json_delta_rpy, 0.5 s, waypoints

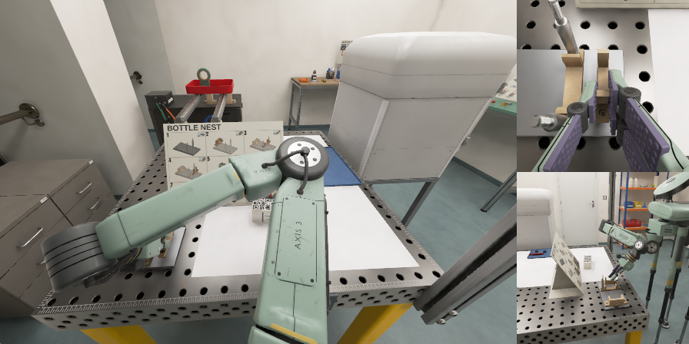R 561 257 71, 65 4 -76, 7 -100 0, 11. Base. Head 0 34. Camera 244 0 503, 83 0 -56, 0 -100 0

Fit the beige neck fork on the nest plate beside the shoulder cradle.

{"arm": {"position": {"x": 0.2, "y": -0.2, "z": -13.9}, "rotation": {"roll": 0.0, "pitch": 0.0, "yaw": 0.2}, "grip": 0.06}, "base": {"forward": 0.1, "left": 0.0, "turn_left": 0.0}}
